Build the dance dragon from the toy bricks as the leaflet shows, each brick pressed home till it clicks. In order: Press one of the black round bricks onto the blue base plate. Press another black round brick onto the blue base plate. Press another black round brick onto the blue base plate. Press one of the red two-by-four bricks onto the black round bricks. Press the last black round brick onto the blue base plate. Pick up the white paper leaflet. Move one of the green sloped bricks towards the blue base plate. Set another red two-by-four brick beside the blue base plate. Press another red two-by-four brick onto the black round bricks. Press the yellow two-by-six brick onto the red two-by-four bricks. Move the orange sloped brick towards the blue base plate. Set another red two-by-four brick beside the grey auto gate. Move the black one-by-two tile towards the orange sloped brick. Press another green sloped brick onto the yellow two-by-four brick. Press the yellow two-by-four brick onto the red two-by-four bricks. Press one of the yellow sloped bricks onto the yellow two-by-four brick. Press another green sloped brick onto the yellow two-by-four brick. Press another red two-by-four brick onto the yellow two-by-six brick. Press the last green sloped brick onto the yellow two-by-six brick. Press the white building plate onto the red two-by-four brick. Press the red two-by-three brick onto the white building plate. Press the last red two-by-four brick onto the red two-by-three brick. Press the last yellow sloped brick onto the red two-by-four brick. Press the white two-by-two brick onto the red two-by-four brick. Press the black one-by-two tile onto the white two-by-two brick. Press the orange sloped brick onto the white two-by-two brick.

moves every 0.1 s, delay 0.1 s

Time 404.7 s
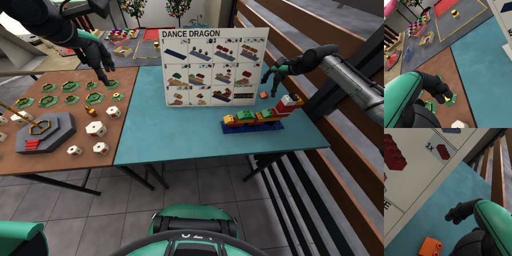C555 R589592377500600502492498600079t515500626i524592626m506595625r490541566l478539559e604551269 L432553342499600500522500402060t515491625i523416626m506416625r490459566l478461560e376523261 E503544

Ri500497500m500489500
Rt500503499i500497500m500495500
Rt500503500i500497500m500496500
Rt500504500m500498500
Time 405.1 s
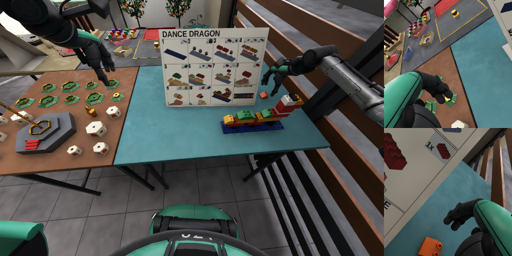C555 R589592377500600502492498600066t515505625i524586626m506586625r490541566l478539559e604551269 L432553342499600500522500402060t515491625i523416626m506416625r490459566l478461560e376523261 E503544

hold
Rt500503500i500497500m500497500
R500505500t500504500i500497500m500495500
R499513500i500496500m500495500
R499519500t500504500i500496500m500495500
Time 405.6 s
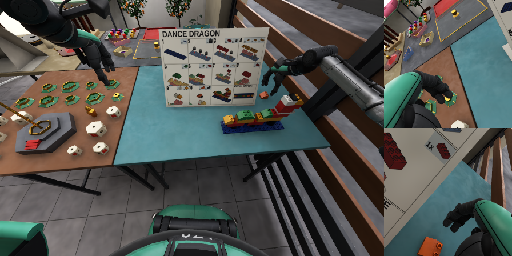C555 R589594377500600502492498600057t515510625i524582626m506581626r490541566l478539559e603552269 L432553342499600500522500402060t515491625i523416626m506416625r490459566l478461560e376523261 E503544

R500520500t500504500i500495500m500495500
R500516500t500504500i500495500m500495500
R499511499t500504500i500494500m500495500
R499505499t500504500i500494500m500495500
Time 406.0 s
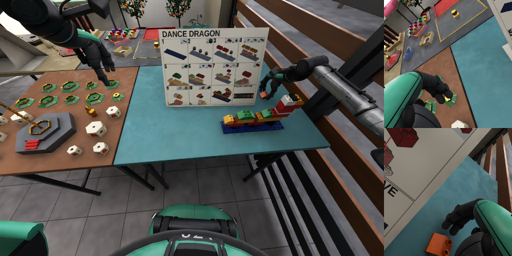C555 R589601377500600502492498600046t515515625i524576626m506575626r490541566l478539559e602554269 L432553342499600500522500402060t515491625i523416626m506416625r490459566l478461560e376523261 E503544

Rt500504500i500493500m500494500
Rt500505500i500493500m500494500
Rt500505500i500493500m500494500
R500499500t500505500i500493500m500494500
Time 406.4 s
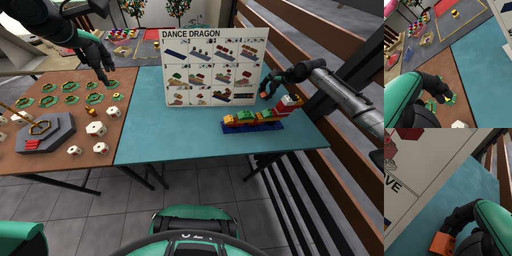C555 R589602377500600502492498600033t515520625i524568626m506568626r490541566l478539559e602554269 L432553342499600500522500402060t515491625i523416626m506416625r490459566l478461560e376523261 E503544

R500496500t500505500i500493500m500494500
R500486500t500505499i500497499m500498499
R500474500t501516496i499493497m500494497r500500498l501500498e505489501
R499463493t503527492i498489496m500490495r500500497e511485496
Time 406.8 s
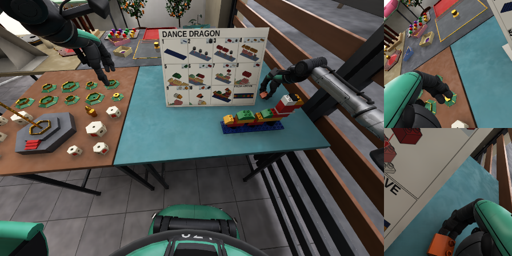C555 R589598377500600502492498600028t515521625i524564626m506564626r490541566l478539559e603552269 L432553342499600500522500402060t515491625i523416626m506416625r490459566l478461560e376523261 E503544

R497456484t503530490i498486495m499487494l501500497
R494455473t503529491i498485495m499487494r500500497
R491457465t503529491i497484495m499485494r500500497l501500498
R490461460r500500497l500500498
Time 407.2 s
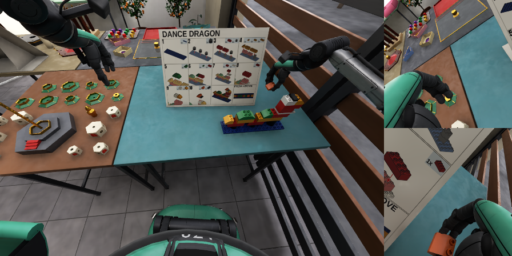C555 R587581369500600502492498600026t515523624i524564626m506564625r490541562l479539556e611547262 L432553342499600500522500402060t515491625i523416626m506416625r490459566l478461560e376523261 E503544

R490461459m500486494r500500497l500500498
R490462457
R490463456499500501500t503530490r500501497l500501498
R489467456
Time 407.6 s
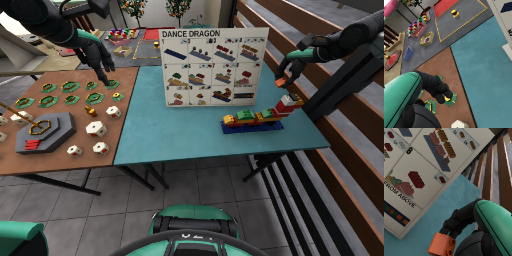C555 R582565352500600503492497600026t515523624i523564626m507564625r490540559l479539554e619541251 L432554342499600500522500402060t515491625i523416626m506416625r490459566l478461560e376523261 E503544

R489471456
R491484463r500501498l500501498
R494499473
R496505485
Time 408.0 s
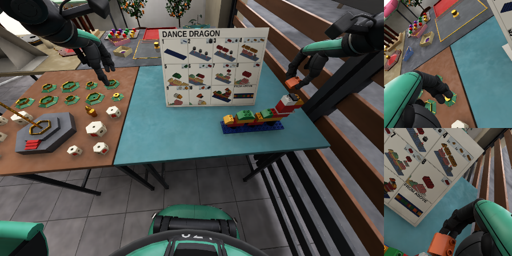C555 R578556336500600503492497600026t515523624i523564626m507564625r490542557l478541551e623535240 L432553342499600500522500402060t515491625i523416626m506416625r490459566l478461560e376523262 E503544

hold
hold
R500500500499501500500
hold
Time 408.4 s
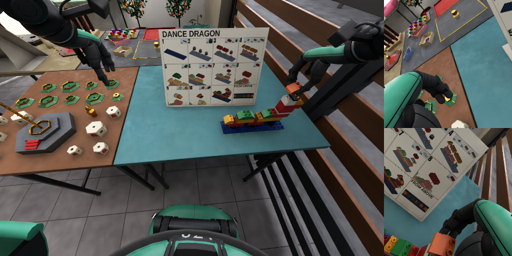C555 R577558333500600502492498600026t515523624i523564626m507564625r490542556l478541551e623534239 L432553342499600500522500402060t515491625i523416626m506416625r490459566l478461560e376523261 E503544

hold
hold
R500506500500501500500
R500513500500502500500
R500516500
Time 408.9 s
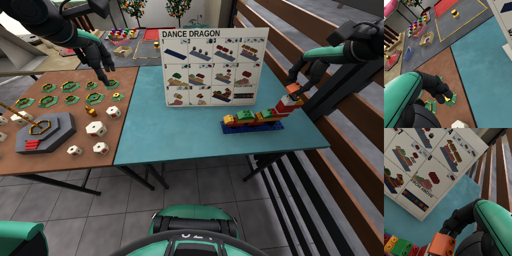C555 R577559333500600501494499600026t515523624i523564626m507564625r490542556l478541551e623535239 L432553342499600500522500402060t515491625i523416626m506416625r490459566l478461560e376523261 E503544

R499514500
R499511500
R500508500
R501507499
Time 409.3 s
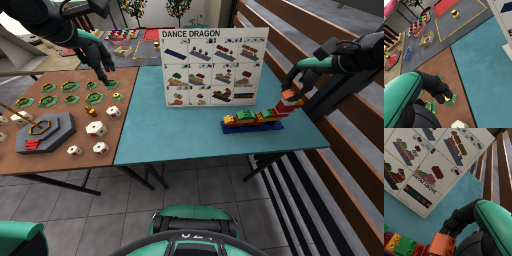C555 R577564333500600502494498600026t515523624i523564626m507563625r490542556l478541551e623535238 L432553342499600500522500402060t515491625i523416626m506416625r490459566l478461560e376523261 E503544

R501507499
hold
hold
R501503499
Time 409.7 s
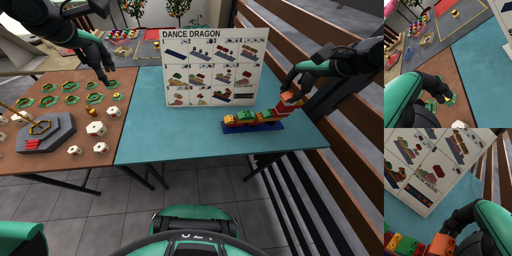C555 R577566333500600502494498600026t515523624i523564626m507564625r490542556l478541551e624535238 L432554342499600500522500402060t515491625i523416626m506416625r490459566l478461560e376523261 E503544

R501504499500500501500
R501505499
R501505499499500501500
R501505499499501501500
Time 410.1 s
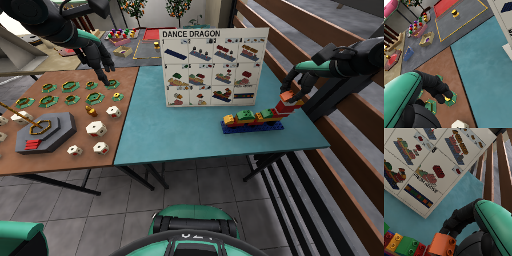C555 R577566333499600502494498600026t515523624i523564626m507564625r490542556l478541551e624535237 L432553342499600500522500402060t515491625i523416626m506416625r490459566l478461560e376523262 E503544

R501506499
R501506499499500501500
hold
hold
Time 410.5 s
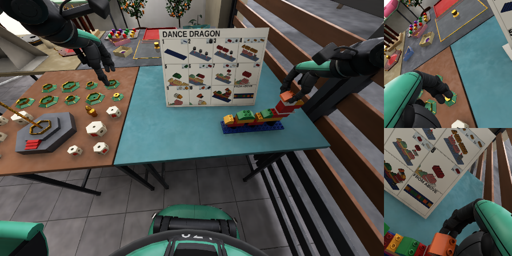C555 R577566333498600502495498600026t515523624i523564626m507564625r490542556l478541551e624535237 L432554342499600500522500402060t515491625i523416626m506416625r490459566l478461560e376523262 E503544

hold
R501507499
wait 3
R501508499
hold
hold
R501506500t502518495i499490497m499491497r500501500
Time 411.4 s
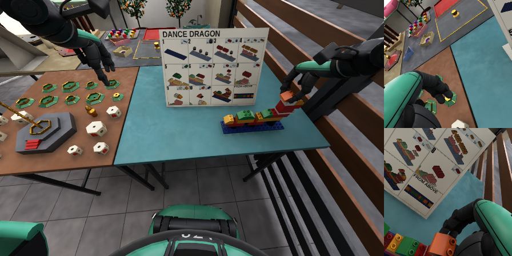C555 R577566333497600502495498600026t515523624i523564626m507564625r490542556l478541551e624535237 L432554342499600500522500402060t515491625i523416626m506416625r490459566l478461560e376523262 E503544

R501504500t500503500i500498500m500498500r500501500
R501503500t500499500i500501500m500501500r500499500
R501500500t500499500i500502500m500502500r500499500
R501489500t500499500i500502500m500502500
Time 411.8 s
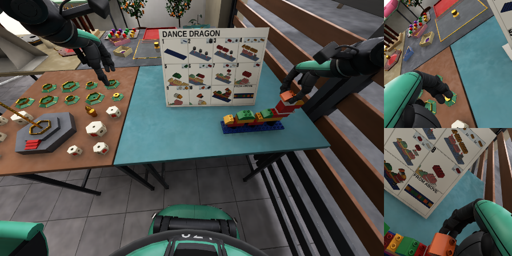C555 R577566333497600501495499600030t515521624i523565626m507566625r491542556l478541551e624535237 L432553342499600500522500402060t515491625i523416626m506416625r490459566l478461560e376523261 E503544

R500475500t500498500i500502500m500502500
R500460499t500494500i500509500m500508500r500499502l500499501
R500451499t500490500i500514500m500513500r500499504l500499503
R500449500t500489500i500515499m500515500r500499507l501498506
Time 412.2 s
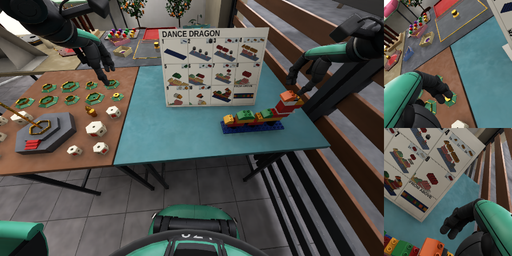C555 R578551333497600502495498600044t514515625i524574626m507574625r491541558l478540552e623534241 L432553342499600500522500402060t515491625i523416626m506416625r490459566l478461560e376523261 E503544

R499453500t500494500
R500464500r499500504l500500503
R500477499t501500500l500500503
R500489499r500500502l500500502
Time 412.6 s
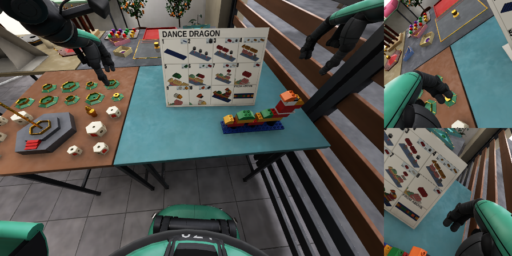C555 R578536333497600501495499600060t515509625i524584625m507584625r490540564l478539558e621534248 L432553342499600500522500402060t515491625i523416626m506416625r490459566l478461560e376523261 E503544

R500496500t500501500r500500502
Rl500500501
R500500500
hold
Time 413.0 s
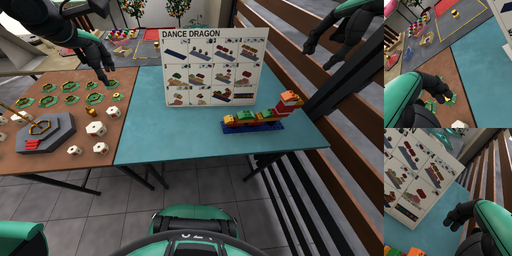C555 R577535333497600501495499600059t515510625i524584625m507584625r490540566l478539559e620533249 L432553342499600500522500402060t515491625i523416626m506416625r490459566l478461560e376523261 E503544

hold
hold
R500500499
hold
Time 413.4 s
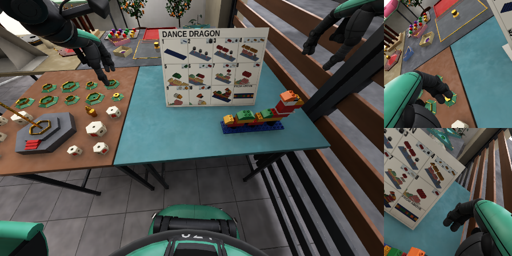C555 R577535333497600501495499600059t515510625i524584625m507584625r490540566l478539559e620533249 L432553342499600500522500402060t515491625i523416626m506416625r490459566l478461560e376523261 E503544

hold
hold
hold
hold
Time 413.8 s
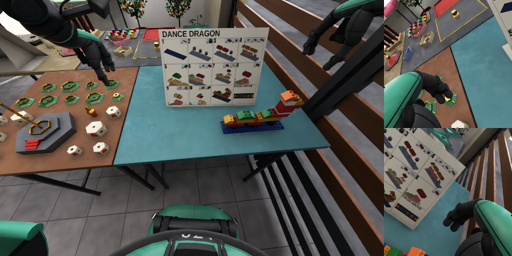C555 R577535333497600501495499600059t515510625i524584625m507584625r490540566l478539559e620533249 L432553342499600500522500402060t515491625i523416626m506416625r490459566l478461560e376523261 E503544

done
